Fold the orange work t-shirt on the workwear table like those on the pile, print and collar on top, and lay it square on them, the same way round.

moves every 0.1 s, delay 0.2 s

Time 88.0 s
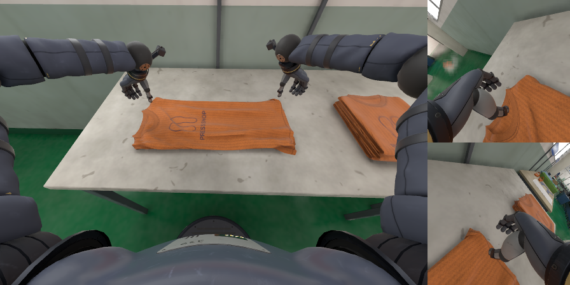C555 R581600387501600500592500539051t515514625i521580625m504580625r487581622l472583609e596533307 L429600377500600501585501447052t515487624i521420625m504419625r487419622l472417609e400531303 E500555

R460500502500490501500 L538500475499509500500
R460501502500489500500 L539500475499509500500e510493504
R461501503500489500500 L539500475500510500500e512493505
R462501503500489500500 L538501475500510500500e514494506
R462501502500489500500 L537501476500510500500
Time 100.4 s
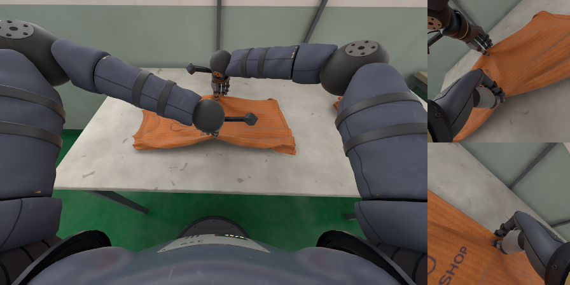C555 R505606389500600499503501600002t514535625i522550626m504552626r487548622l472549609e568538318 L503605334500600502497502400000t514462626i521450625m504448625r487453622l472451610e426531315 E500555

R498481501 L499482498
R499481501501500501500 L499482498499500501500
R499482501 L499482499e498487495
R499483501 L499483499e497489495
R499484501 L499485498e497491495
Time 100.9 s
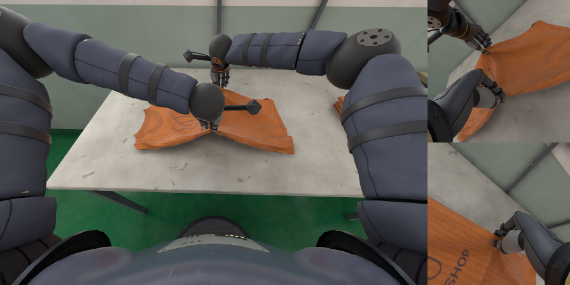C555 R504596390500600500503500600002t514535625i522550626m504552626r487548622l472549609e567534317 L502596333499600501497501400000t514462626i521450625m504448625r487453622l472451610e424526313 E500555

R499485501 L499486498499500500500e497492496
R499487501 L499488499e497493496
R499490501 L499490499
R499495500 L500494499
hold
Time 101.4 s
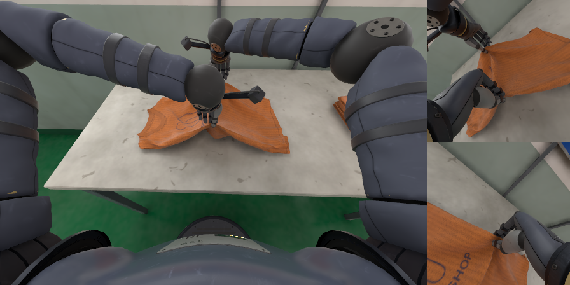C555 R504588391500600500503500600002t514535625i522550626m504552626r487548622l472549609e567530316 L502588332499600500497500400000t514462626i521450625m504448625r487453622l472451610e423520310 E500555

hold
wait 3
R501502500 L500503499
R501506499 L501506499
R502509499 L502509499
R502509499 L502510499
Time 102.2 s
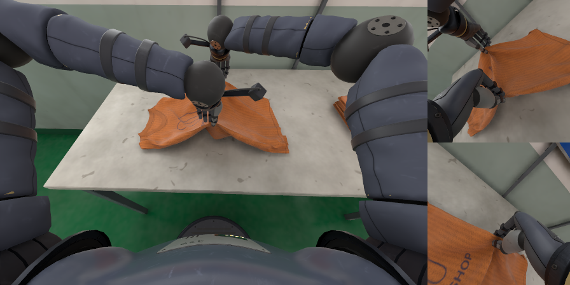C555 R503587391500600500503500600002t514535625i522550626m504552626r487548622l472549609e567530316 L502587332499600500497500400000t514462626i521450625m504448625r487453622l472451610e422520310 E500555

R502510499 L501510498
R502511499 L501511498
R502512499 L502512498
R502513499 L502513498
R502514499 L502514498
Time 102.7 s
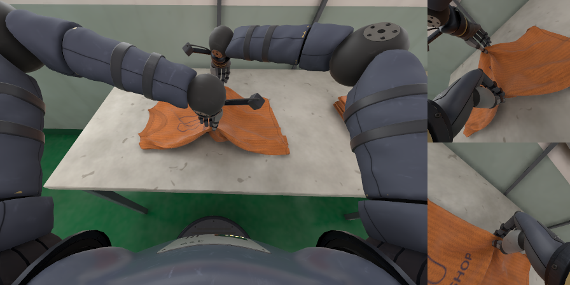C555 R504593390500600500503500600002t514535625i522550626m504552626r487548622l472549609e568532316 L502593331499600500497500400000t514462626i521450625m504448625r487453622l472451610e424523312 E500555

R502514498 L502514499
R502514498 L502514499e506504503
R502514499 L502514498
R502514499 L502514498500500499500
R502515498 L502515498
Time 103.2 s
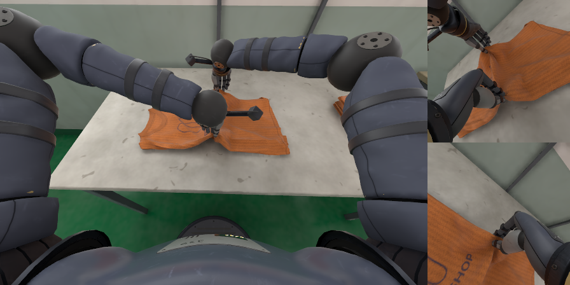C555 R506600390500600500503500600002t514535625i522550626m504552626r487548621l472549609e569536317 L504601330499600500497500400000t514462626i521450625m504448625r487453622l472451610e427527314 E500555

R502514498 L502514498
R502514499 L502514498
R502514499 L502514498
R502513499 L502513498
R502512498 L502512498
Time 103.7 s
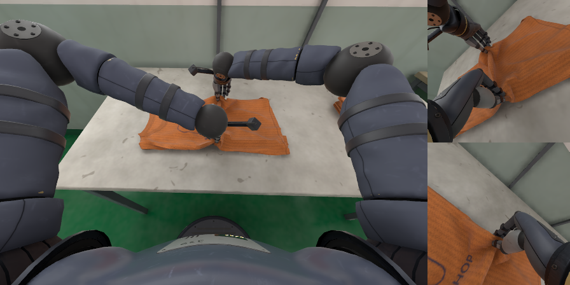C555 R507608389500600500503500600002t514535625i522550626m504552626r487547621l472549609e570539318 L505608329500600500497500400000t514462626i521450625m504448625r487453622l472451610e429532316 E500555

R502512498 L501512498
R502511499 L501511499
R502510500 L501510499
R501508500 L501509499e506502501
R501507499 L501507499e505501501
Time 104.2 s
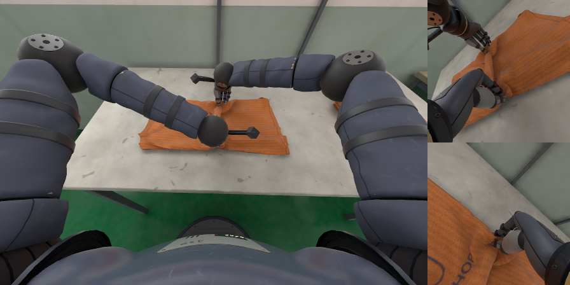C555 R508615388500600500503500600002t514535625i522550626m504552626r487547621l472549609e570543318 L506615329500600500497500400000t514462626i521450625m504448625r487453622l472451610e431536317 E500555

hold
R500502500
R500501500
hold
hold
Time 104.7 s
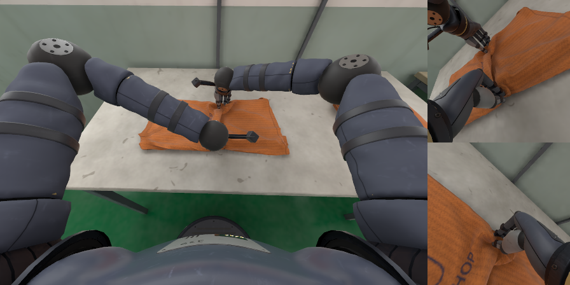C555 R508618388500600500503500600002t514535625i522550626m504552626r487547621l472549609e570544318 L506618328500600500497500400000t514462626i521450625m504448625r487453622l472451610e432538318 E500555

R500499501m500494497 L500500499t503476492i499510496
Rt502511496i499499499m500503499r499509502l497508502 L500499499t502488496i500499500m500496500r499491502l497492502
R500499502t501490500i500521503m500519501r498526502l497524503 L500499498t501512499i501478503m499481501r498476502l497475503
R500498502t501475499i500533500m500529500r500532501l500532501 L500498498t501525499i500467500m500470500r498466501l500467500
R500496502t500472499i499532499m500522499r501527499l502526499 L500496498t501531499i500467499r500472499l502475499
R500494502t500481499i499518497m500514498r502514498l502513498 L500494498t500521499m500485499r502485498
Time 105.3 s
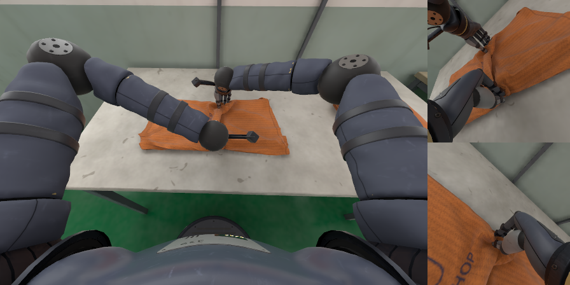C555 R508618389500600500503500600006t515534625i521553626m504558626r486557623l469559612e570544318 L506618328500600500497500400002t514462625i521447626m504442626r486443624l469441612e432537318 E500555

R500490502t500493500i500508498m500508499r501507499l502508498 L500491498i500492498m500493499r502493498l502492498
R500487502 L500487498
R500483501r500502500 L500483498m500498500
R501481500 L501482499
R504485500500502499500 L505486500500502500500
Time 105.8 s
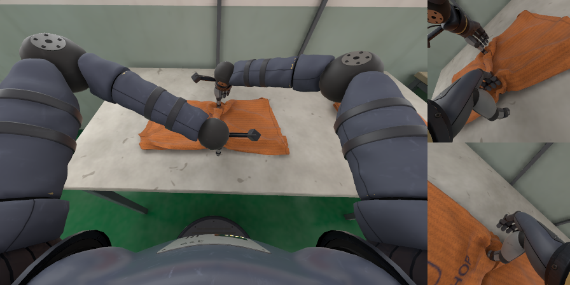C555 R508614390500600500503500600062t515508624i521585625m504585625r487585622l472587610e570542318 L506614327500600500497500400062t515492624i521415625m504415625r487415622l473414610e432535317 E500555

R509492500500505499500 L509491501500505500500l499497499
R512494501500506500500 L512493502500506500500
R514494501500507500500 L514493503500507500500e507494499
R514493500500508500500 L516493502500508500500
R516493500500508500500 L516493502500508500500l499496499
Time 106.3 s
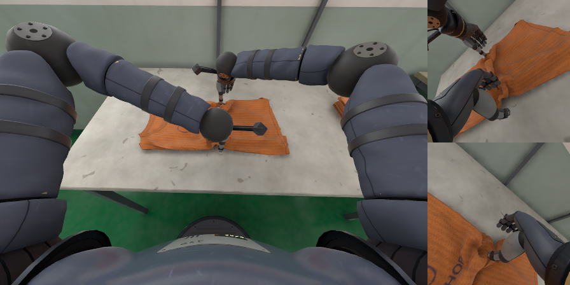C555 R512607390500600500509500600063t515508625i521585625m504586625r487586622l472588610e572539317 L509607327500600500492500400063t515492624i521415625m504414625r487414622l473414610e432532316 E500555

R517493501500509500500 L517493502500509500500
R518494501499510500500 L518494503500510500500
R518494501499510500500 L520494503500510500500l500498499
R519494501500510500500e506493497 L520495503500510500500
R520495500500510500500e506493497 L521496503500510500500
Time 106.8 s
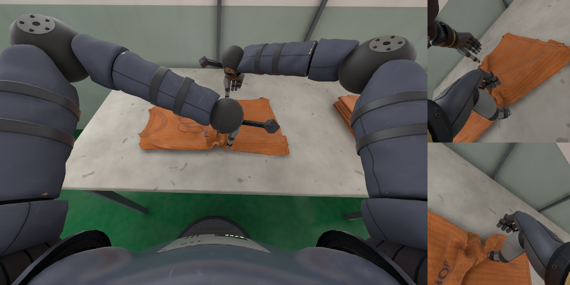C555 R520603390500600500525500597063t515508625i521585625m504586625r487586622l472588610e575536316 L519603328500600500475500403063t515492624i521415625m504414625r487414622l472411609e436530316 E500555

R521496500500511500500 L522496503500511500500
R521497501500512500500 L523497503500512500500l499498499e511501501
R522498501500512500500 L523498504500511499500e511501501
R522499501499511500500 L523499504500511499500e512502501
R521500501499511500500 L523500504500512500500
